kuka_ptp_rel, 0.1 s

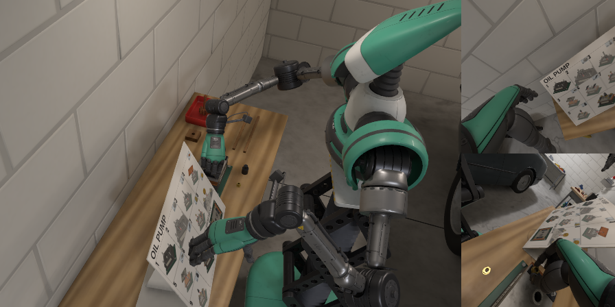R joints 52 36 -65 94 88 -66 -52, 422 -36 89, -1 0 -100, -10 99 0, 5, tips 15 32 124, 15 61 126, 6 43 74, -10 40 66, -22 39 60. L joints 2 57 41 118 66 -101 4, 373 465 342, 0 0 -100, -100 0 0, 96, tips 15 12 123, 21 -106 124, 4 -106 125, -13 -107 122, -28 -104 102. Torso joints 370. Base. Camera 390 1023 1132, 0 -74 -67, -99 -9 11

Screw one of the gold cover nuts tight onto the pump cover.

R: PTP_REL {A1 -1.73, A2 1.64, A3 0.08, A4 4.44, A5 -9.34, A6 2.89, A7 15.48}
R: GRIP(0.0)
R: SET_thumb({thumb_x 0.6, thumb_y 4.6, thumb_z -1.0})
R: SET_index({index_x 0.4, index_y -2.1, index_z -1.1})
R: SET_middle({middle_x 0.1, middle_y -0.1, middle_z -1.5})
R: SET_ring({ring_x 0.0, ring_y 0.6, ring_z -1.7})
R: SET_little({little_x 0.4, little_y 0.0, little_z -1.0})
L: PTP_REL {A1 0.04, A2 0.05, A3 -0.05, A4 -0.04, A5 0.01, A6 0.02, A7 0.02}
